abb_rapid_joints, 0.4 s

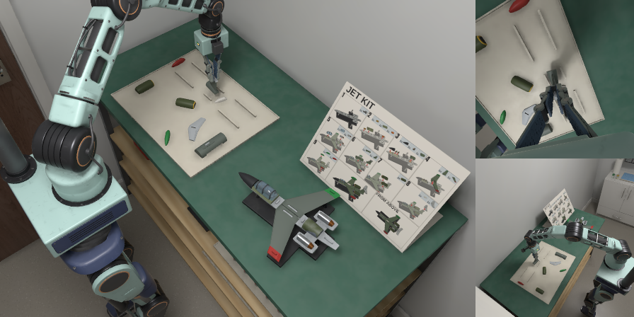R joints -34 55 -22 73 22 56 106, 603 220 110, 1 0 -100, 99 -15 0, 10. Torso joints 455. Base. Camera -74 -754 1203, 38 47 -80, 78 -62 0
MoveAbsJ [-33.9,55.3,-22.5,72.7,22.2,55.9,106.3], vmax, fine, tool0;
g_MoveTo 9.8;
Set_torso [455.3];
Set_base [0.0,0.0,0.0];

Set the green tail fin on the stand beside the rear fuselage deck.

MoveAbsJ [-26.8,46.3,-23.3,85.5,21.1,52.6,93.2], vmax, fine, tool0;
g_MoveTo 8.0;
